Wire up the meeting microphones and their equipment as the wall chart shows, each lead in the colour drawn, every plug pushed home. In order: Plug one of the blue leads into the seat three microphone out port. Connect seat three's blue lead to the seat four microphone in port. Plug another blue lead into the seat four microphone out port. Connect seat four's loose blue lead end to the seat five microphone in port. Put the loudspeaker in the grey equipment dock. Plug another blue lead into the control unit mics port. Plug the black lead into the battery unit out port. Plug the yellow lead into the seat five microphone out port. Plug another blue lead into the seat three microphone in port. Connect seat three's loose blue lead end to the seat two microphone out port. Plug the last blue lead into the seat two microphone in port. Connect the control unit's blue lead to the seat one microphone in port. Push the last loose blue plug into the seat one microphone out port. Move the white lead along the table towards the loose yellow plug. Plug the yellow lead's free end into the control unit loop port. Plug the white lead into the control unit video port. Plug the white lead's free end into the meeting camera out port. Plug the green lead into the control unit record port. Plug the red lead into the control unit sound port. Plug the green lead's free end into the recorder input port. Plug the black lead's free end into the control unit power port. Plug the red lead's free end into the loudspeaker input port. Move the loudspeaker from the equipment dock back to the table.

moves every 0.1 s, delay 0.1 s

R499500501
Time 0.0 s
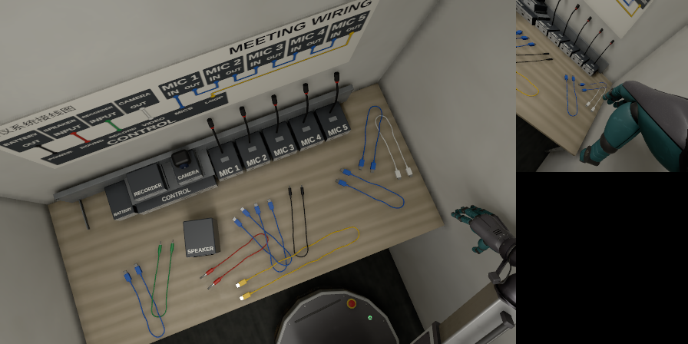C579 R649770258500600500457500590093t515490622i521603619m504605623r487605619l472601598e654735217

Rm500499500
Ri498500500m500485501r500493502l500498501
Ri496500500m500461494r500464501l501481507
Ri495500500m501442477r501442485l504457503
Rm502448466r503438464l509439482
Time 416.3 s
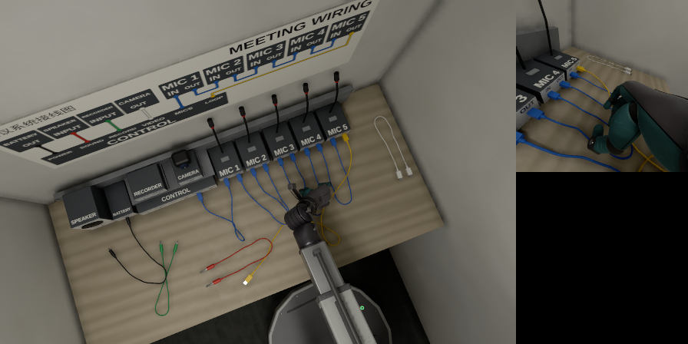C579 R553831298486593535595502532013t517525604i517571605m507536587r491531578l481532570e544778246

R555500506500502499500t500502500
R556500506t500499500i500498499
R555500507499502499500t500504499i501493498m500499498r500499497l501500499
R555500507t500501500i500499500m499500500r500500499l501500501
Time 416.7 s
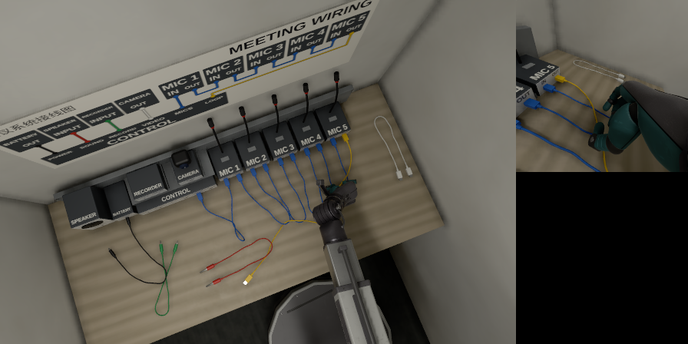C579 R576831300488593535595501530010t517527604i518567604m507536586r491531578l482532570e562778248

R555500507499502499500t500503499i500497499l501500500
R555500506t500499501i499503502m500501501l500500501
R554500506500501498500
R555501506500502498500t500499501
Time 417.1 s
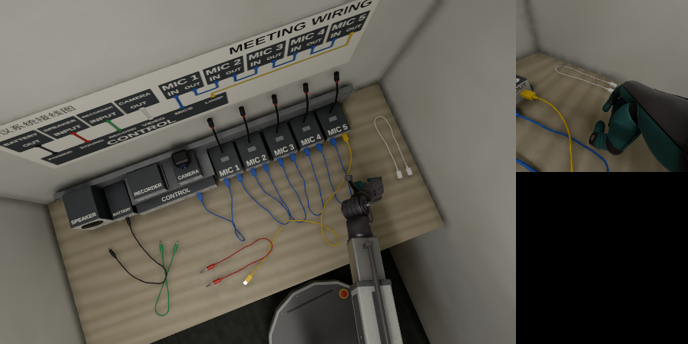C579 R599831303489593534596501529008t517528604i518566605m506536587r491532578l482532570e581778251

R554505506i500501500
R553509507499502499500
R547516506
R540522505
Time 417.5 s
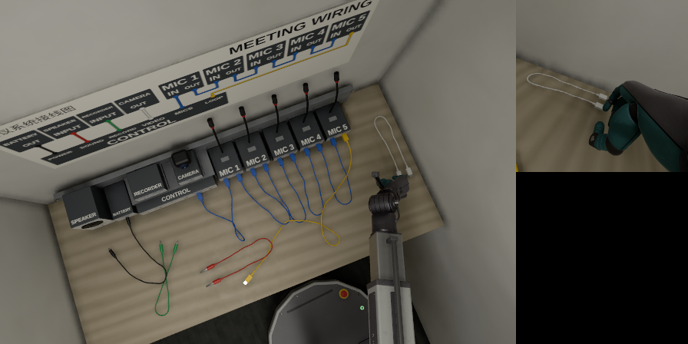C579 R621834306490594533596500527009t517528604i518567605m506537587r491532578l482532570e598781255

R533523504500501499500
R526519503500502499500
R519515502
R513511502
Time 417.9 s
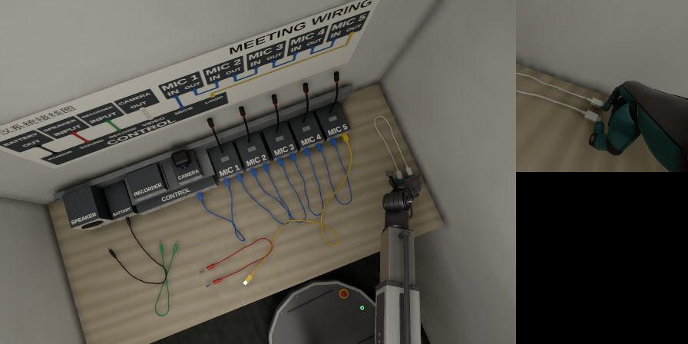C579 R633843307491594533597500525009t517528604i518567605m506537587r491532578l482532570e607789257

R506505502
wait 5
R499500500
hold
hold
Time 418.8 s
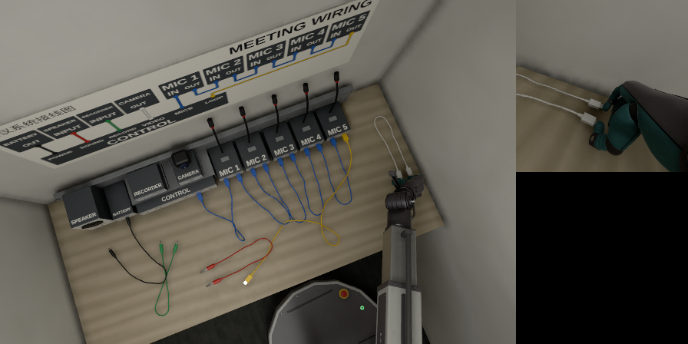C579 R635844307492594534597500525009t517528604i518567605m506537587r491532578l482532570e609790257

hold
R499501502
R498502504
R498503505
R498503505
R498503505
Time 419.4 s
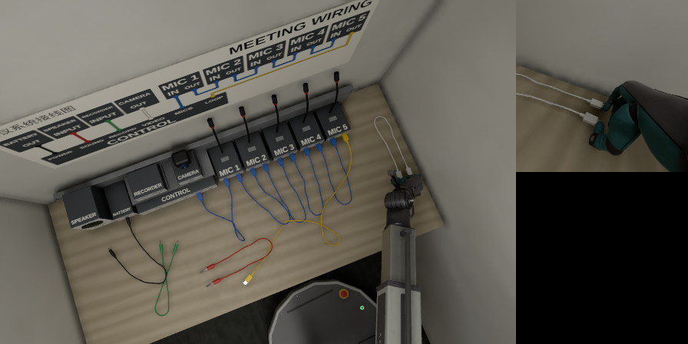C579 R634845308492594534597500525009t517528604i518567605m506537587r491532578l482532570e608790258

R498503505
R498503505
R498502505
R498502505499500500500
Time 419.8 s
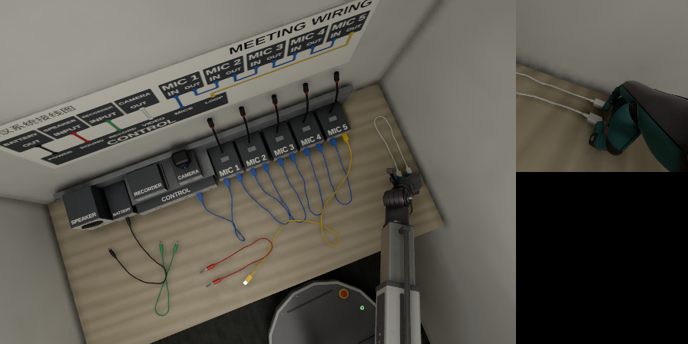C579 R634846311492594534597500525009t517528604i518567605m506537587r491532578l482532570e608792261

R498503505
R498504505
R498504504
R499504504
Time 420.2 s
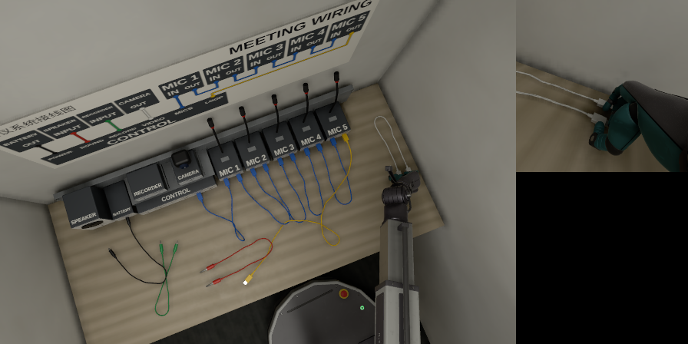C579 R633847312492594533597500525009t517528604i518567605m506537587r491532578l482532570e607792262

R499504504
R499505503
R499505501
R500505500
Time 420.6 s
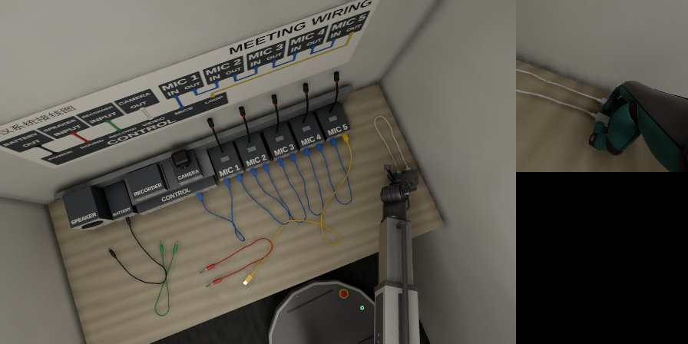C579 R632849314492594533597500525009t517528604i518567605m506537587r491532578l482532570e607795264

R500505501
R500505501
R499504501
R499503500
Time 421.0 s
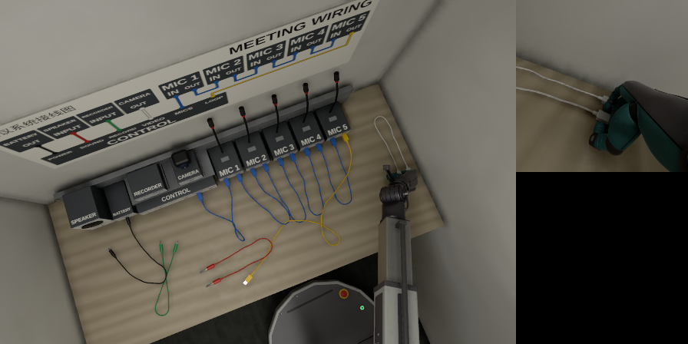C579 R633851314492594533597500525009t517528604i518567605m506537587r491532578l482532570e607796264

R500502500
R500502500
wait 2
Rt500504500i500497500
Rt500505500i500496500
Ri500496500
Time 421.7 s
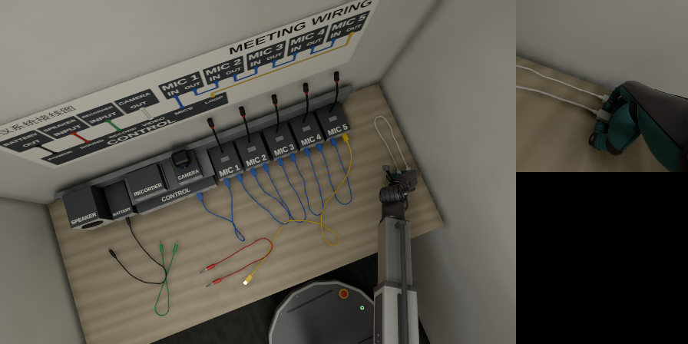C579 R632852314492594533597500525008t517529604i518567605m506537587r491532578l482532570e607796264

Ri501496500
Ri501495499
Ri500499500
Rt500503498i500495497m500499498r500499498l501500500
